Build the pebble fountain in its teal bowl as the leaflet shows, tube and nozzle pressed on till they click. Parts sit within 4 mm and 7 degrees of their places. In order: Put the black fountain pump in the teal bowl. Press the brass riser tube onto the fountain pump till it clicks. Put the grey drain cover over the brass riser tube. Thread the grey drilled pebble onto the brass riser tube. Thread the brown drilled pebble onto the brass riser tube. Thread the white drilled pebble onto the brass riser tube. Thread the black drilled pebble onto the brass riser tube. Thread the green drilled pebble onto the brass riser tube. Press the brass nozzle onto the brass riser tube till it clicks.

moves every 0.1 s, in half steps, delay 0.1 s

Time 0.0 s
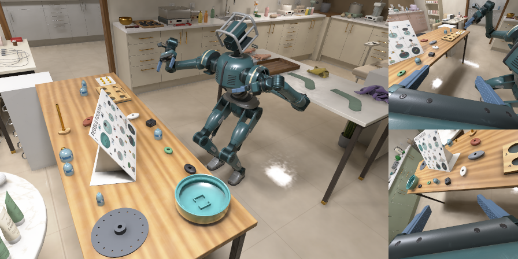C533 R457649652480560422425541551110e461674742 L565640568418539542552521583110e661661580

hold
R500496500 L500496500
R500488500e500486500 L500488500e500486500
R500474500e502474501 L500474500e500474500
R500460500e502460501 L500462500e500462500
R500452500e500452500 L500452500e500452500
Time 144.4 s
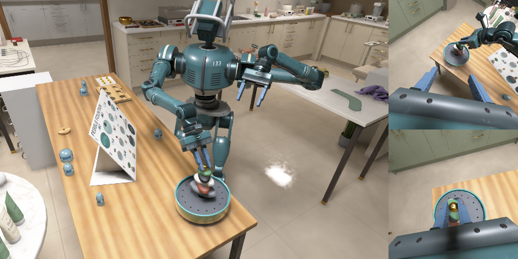C533 R521657424537574444417500445021e459624517 L560613475465574443415500553074e643606528

R500500500500500500523
hold
hold
hold
hold
hold
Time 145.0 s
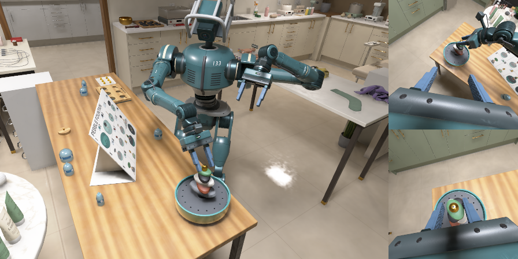C533 R521657424537574444417500445044e459624517 L560613475465574443415500553074e643606528

hold
hold
hold
R500502500
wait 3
R492488512
R484474525
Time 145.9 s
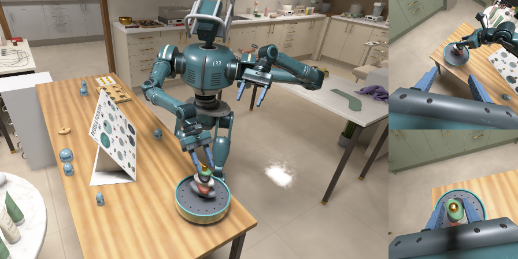C533 R521657424537574444417500445044e459624517 L560613475465574443415500553074e643606528

R474460540
R470452550500500500526
R465450553
R463450557
R463454557
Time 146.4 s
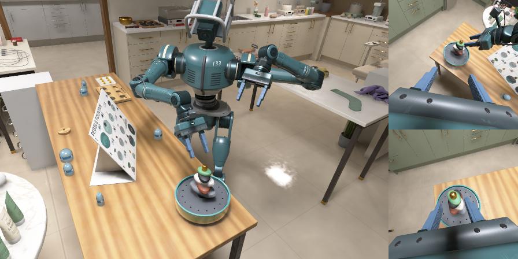C533 R513646436536574444416499445062e441620521 L560613475465574443415500553074e643606528

R464458555
R471468543
R481478528
R491490513
hold
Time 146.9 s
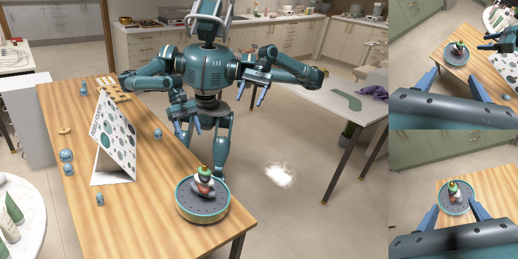C533 R506638447537574444416500445070e431618525 L560613476465574443415500553074e643606528

hold
hold
hold
hold
hold
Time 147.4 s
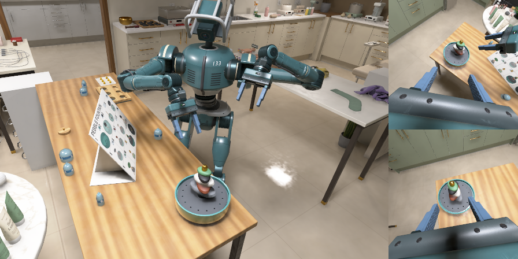C533 R505638448537575444417500445070e431618525 L560613476465574443415500553074e643606528

hold
hold
hold
hold
hold
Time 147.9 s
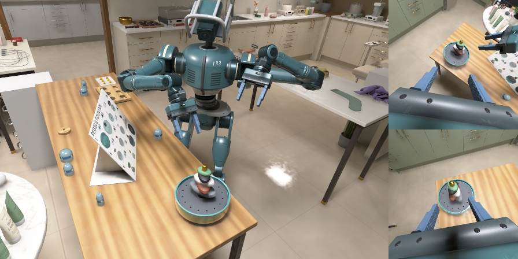C533 R505638448537575444417500445070e431618525 L560613476465574443415500553074e643606528

done
